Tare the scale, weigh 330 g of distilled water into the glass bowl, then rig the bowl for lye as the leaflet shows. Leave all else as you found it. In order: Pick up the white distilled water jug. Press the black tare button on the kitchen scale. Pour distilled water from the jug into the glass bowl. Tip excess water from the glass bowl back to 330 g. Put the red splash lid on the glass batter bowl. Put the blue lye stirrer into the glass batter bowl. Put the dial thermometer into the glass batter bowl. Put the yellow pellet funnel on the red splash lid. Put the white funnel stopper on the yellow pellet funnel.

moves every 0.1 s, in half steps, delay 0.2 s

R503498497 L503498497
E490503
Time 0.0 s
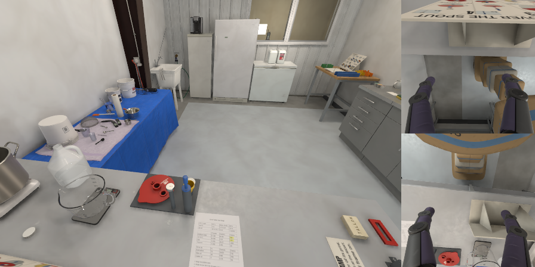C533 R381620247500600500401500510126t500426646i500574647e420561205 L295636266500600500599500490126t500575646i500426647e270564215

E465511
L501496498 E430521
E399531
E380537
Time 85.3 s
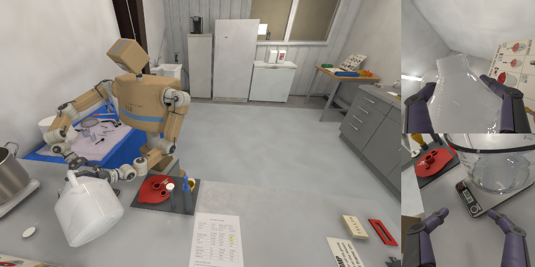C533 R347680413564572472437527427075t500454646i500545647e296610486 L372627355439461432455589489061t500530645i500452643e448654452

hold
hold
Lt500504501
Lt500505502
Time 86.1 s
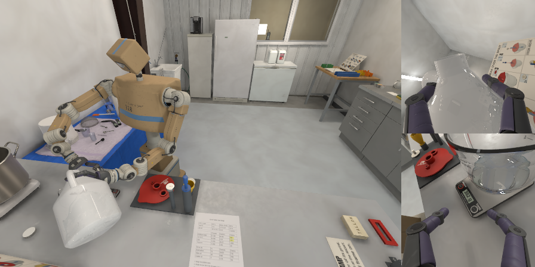C533 R347680413564572472437527427075t500454646i500545647e296610486 L372627356438461432455589489067t500536647i500453644e448653452

hold
hold
hold
hold
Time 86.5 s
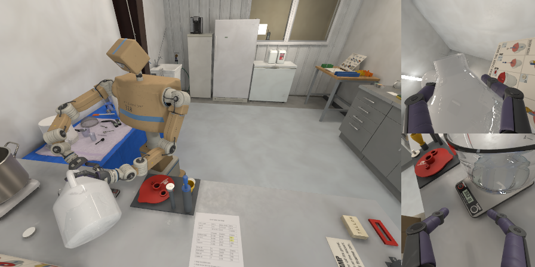C533 R347680413564572472437527427075t500454646i500545647e296610486 L372627355438461432456589489065t500533646i500452643e448653452

hold
hold
hold
hold
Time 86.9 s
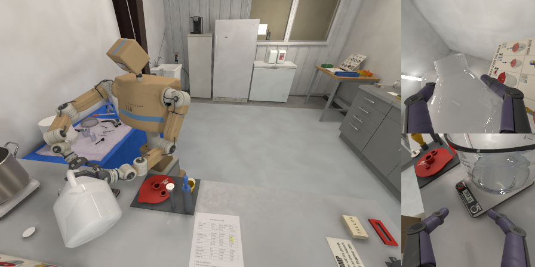C533 R347680413564572472437527427075t500454646i500545647e296610486 L372627356438461432456589489064t500532646i500452643e448653452

hold
hold
hold
hold
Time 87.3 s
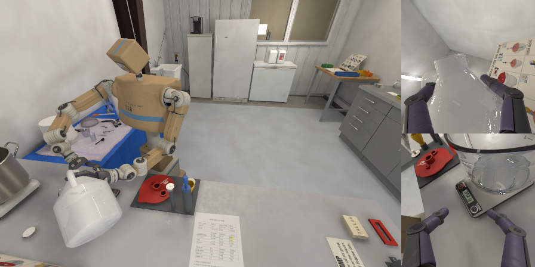C533 R347680413564572472437527427075t500454646i500545647e296610486 L372627356438461432456589489064t500532646i500452643e448654452

hold
hold
hold
hold
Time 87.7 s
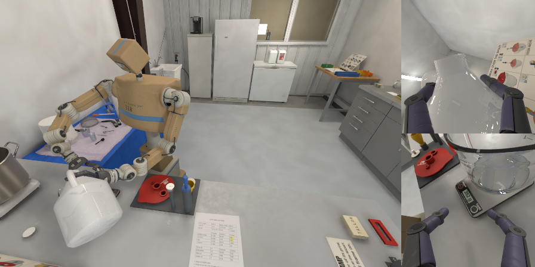C533 R347680413564572472437527427075t500454646i500545647e296610486 L372627355439461432455589489064t500531646i500451643e448653452

hold
Lt500501500
hold
Lt500499500
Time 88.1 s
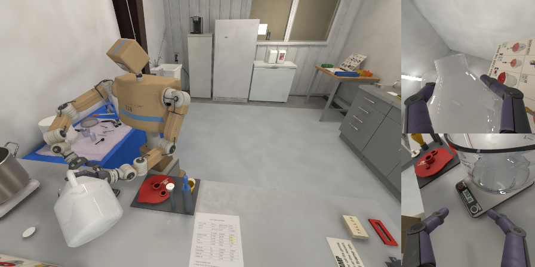C533 R347680413564572472437527427075t500454646i500545647e296610486 L372627356438461432455589489064t500531646i500451643e448654452

Lt500496501
Lt500493500
Lt500491500
hold
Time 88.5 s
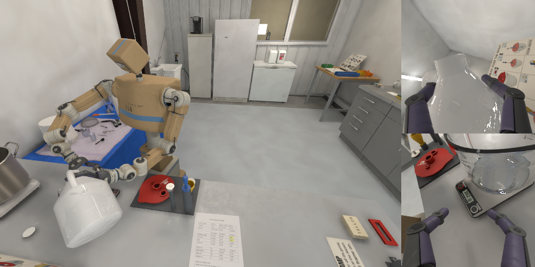C533 R347680413564572472437527427075t500454646i500545647e296610486 L372627356438461432455589489065t500534646i500452644e448654452

hold
hold
hold
hold
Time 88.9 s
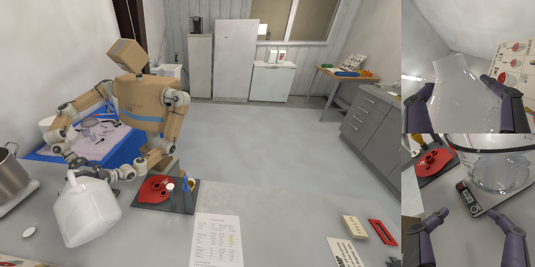C533 R347680413564572472437527427075t500454646i500545647e296610486 L372627356438461432455589489064t500531647i500450643e448653452

hold
Lt500502499
Lt500503498
hold
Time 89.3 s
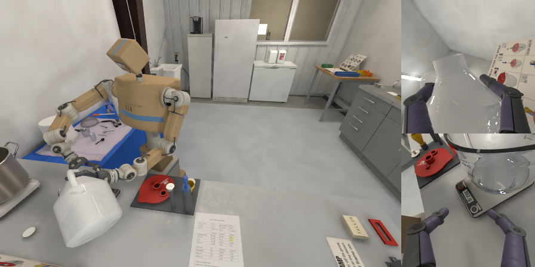C533 R347680413564572472437527427075t500454646i500545647e296610486 L372627355438461432456589489064t500530647i500450643e448654452

Lt500498498
Lt500495499
Lt500491500
hold
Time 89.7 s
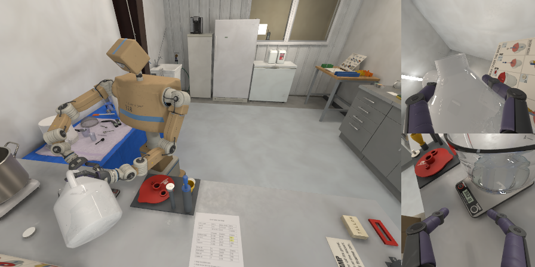C533 R347680413564572472437527427075t500454646i500545647e296610486 L372627355438461432455589489065t500535645i500453644e448653452

hold
hold
hold
hold
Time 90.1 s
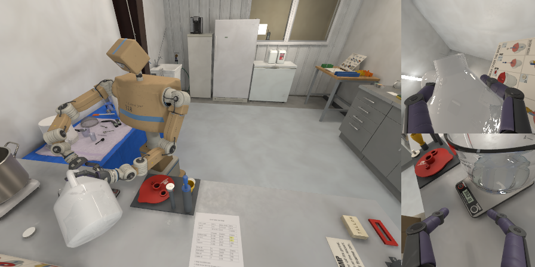C533 R347680413564572472437527427075t500454646i500545647e296610486 L372627356438461432456589489064t500531645i500451643e448654452

hold
hold
hold
hold
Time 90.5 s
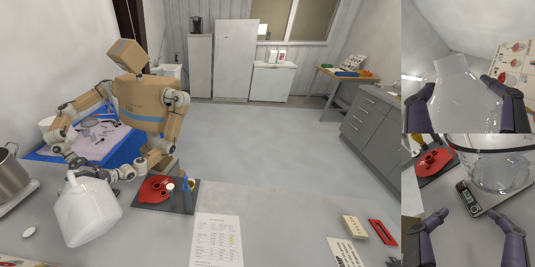C533 R347680413564572472437527427075t500454646i500545647e296610486 L372627356438461432455589489063t500531645i500451643e448653452

hold
Lt500501501
Lt500502501
hold
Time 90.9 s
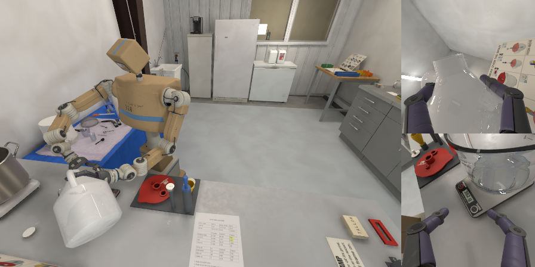C533 R347680413564572472437527427075t500454646i500545647e296610486 L372627355438461432455589489063t500531645i500451643e448653452

Lt500498501
Lt500495500
Lt500492499
hold
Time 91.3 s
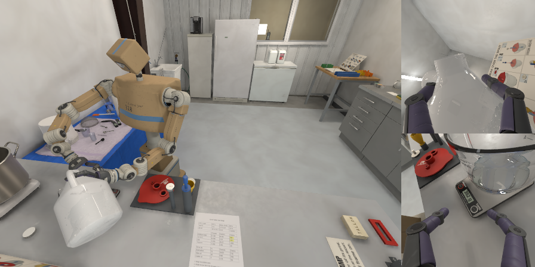C533 R347680413564572472437527427075t500454646i500545647e296610486 L372627355438461432456589489066t500535647i500452643e448654452

hold
hold
hold
hold
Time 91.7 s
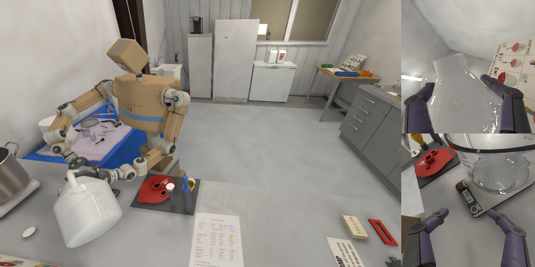C533 R347680413564572472437527427075t500454646i500545647e296610486 L372627356438461432456589489065t500532646i500451643e448654452

hold
hold
hold
hold
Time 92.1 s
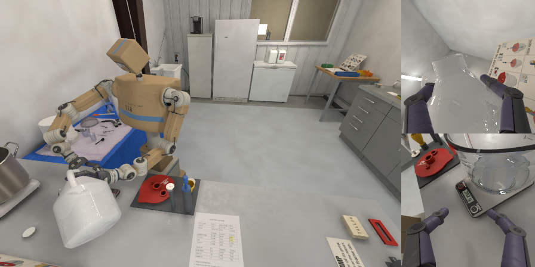C533 R347680413564572472437527427075t500454646i500545647e296610486 L372627356438461432455589489064t500532646i500451643e448653452

Lt500501500
hold
Lt500500499
Lt500496499
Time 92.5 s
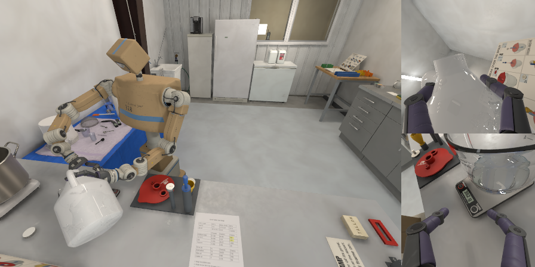C533 R347680413564572472437527427075t500454646i500545647e296610486 L372627355439461432456589489064t500532646i500451643e448654452

Lt500493499
Lt500491499
hold
hold
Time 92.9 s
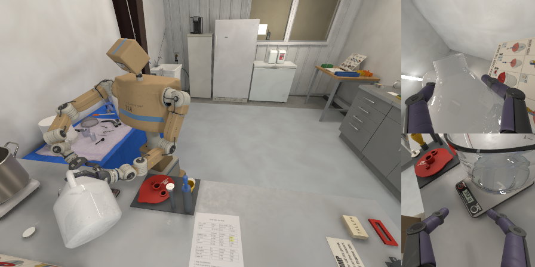C533 R347680413564572472437527427075t500454646i500545647e296610486 L372627356438461432455589489065t500534646i500452644e448653452

hold
hold
Lt500502501
hold
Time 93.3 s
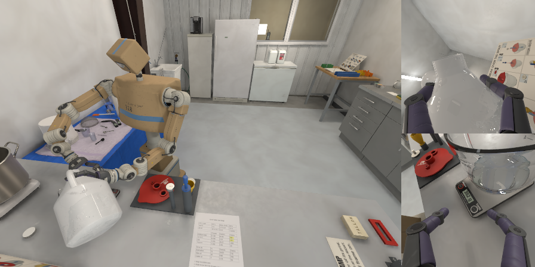C533 R347680413564572472437527427075t500454646i500545647e296610486 L372627355439461432456589489062t500530645i500451643e448654452

Lt500502501
Lt500498501
Lt500495500
Lt500491499
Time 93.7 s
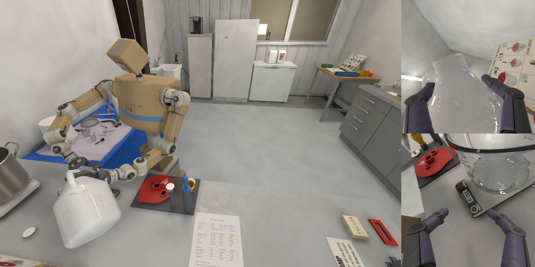C533 R347680413564572472437527427075t500454646i500545647e296610486 L372627356438461432456589489066t500535646i500452644e448653452

hold
Lt500497499
Lt500497499
Lt500496498
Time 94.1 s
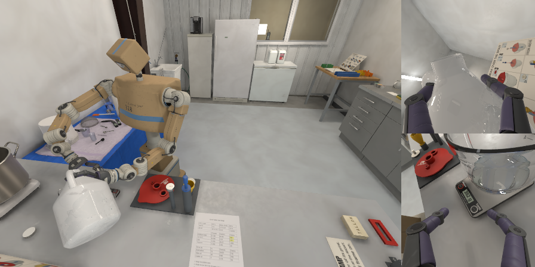C533 R347680413564572472437527427075t500454646i500545647e296610486 L372627355438461432456589489065t500533647i500451643e448653452

Lt500494498
Lt500493498
Lt500492499
hold
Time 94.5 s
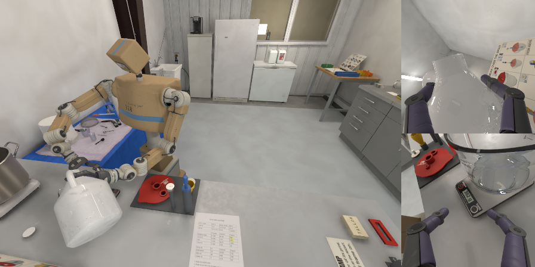C533 R347680413564572472437527427075t500454646i500545647e296610486 L372627356438461432456589489064t500533645i500452643e448654452

hold
Lt500502502
hold
Lt500502502
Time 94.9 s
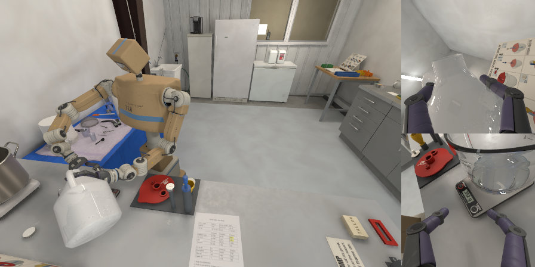C533 R347680413564572472437527427075t500454646i500545647e296610486 L372627355439461431456589489062t500530645i500452643e448654452

Lt500498501
Lt500494500
Lt500490498
hold
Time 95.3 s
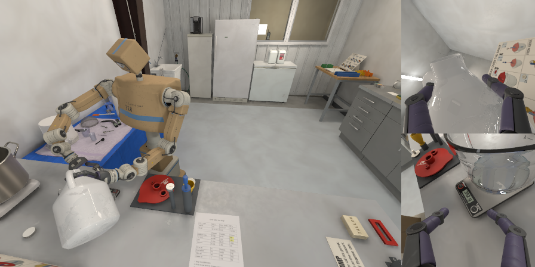C533 R347680413564572472437527427075t500454646i500545647e296610486 L372627356438461432456589489067t500536648i500452643e448653452

hold
hold
hold
hold
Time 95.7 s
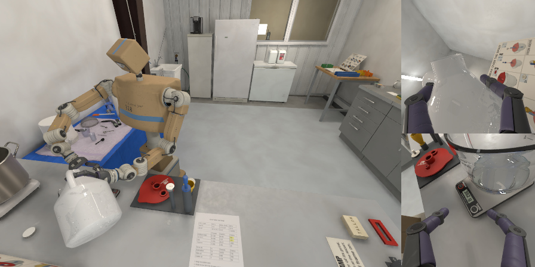C533 R347680413564572472437527427075t500454646i500545647e296610486 L372627356438461432456589489063t500531646i500452643e448654452

hold
hold
hold
hold
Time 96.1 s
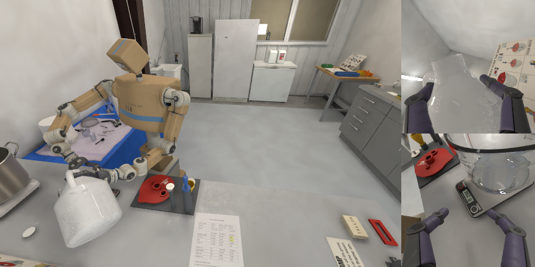C533 R347680413564572472437527427075t500454646i500545647e296610486 L372627355438461432456589489062t500531646i500452643e448654452

Lt500501500
Lt500502500
Lt500502499
Lt500499499
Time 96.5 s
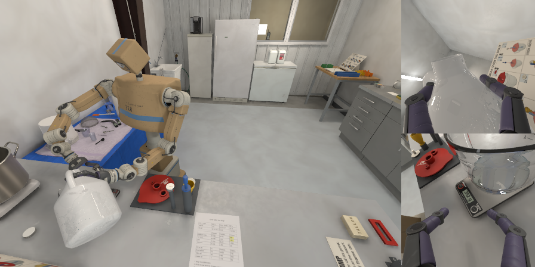C533 R347680413564572472437527427075t500454646i500545647e296610486 L372627355439461431456589489062t500531646i500453643e448654452

Lt500495499
Lt500492499
hold
hold
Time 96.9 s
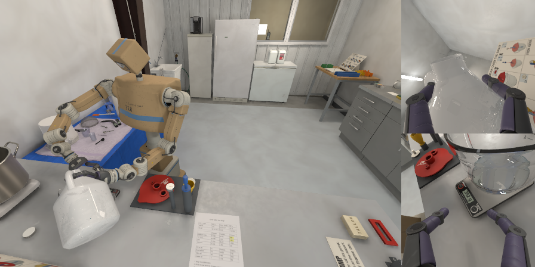C533 R347680413564572472437527427075t500454646i500545647e296610486 L372627356438461432456589489064t500535646i500455644e448653452

Lt500498501
Lt500497502
hold
Lt500493500
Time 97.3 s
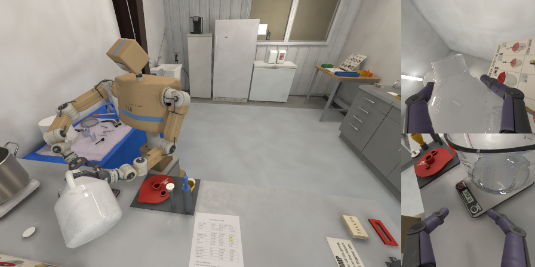C533 R347680413564572472437527427075t500454646i500545647e296610486 L372627356438461432456589489063t500533646i500454643e448654452

Lt500492498
Lt500491497
hold
Lt500500499
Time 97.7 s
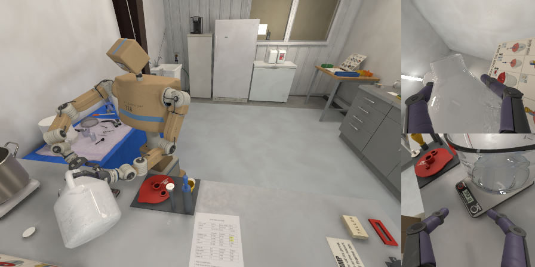C533 R347680413564572472437527427075t500454646i500545647e296610486 L372627355438461432456589489063t500532647i500453643e448654452

Lt500502500
hold
Lt500498500
Lt500494500
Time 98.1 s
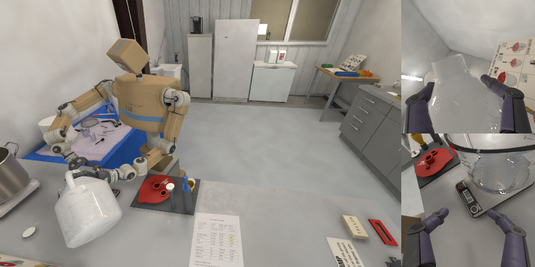C533 R347680413564572472437527427075t500454646i500545647e296610486 L372627356438461432456589489063t500534646i500455643e448654452

Lt500490499
hold
hold
hold
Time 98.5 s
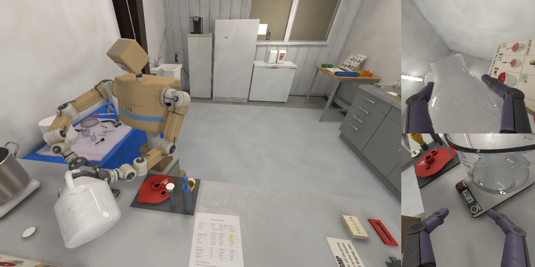C533 R347680413564572472437527427075t500454646i500545647e296610486 L372627355438461432456589489063t500533646i500454643e448654452

hold
Lt500500499
hold
hold
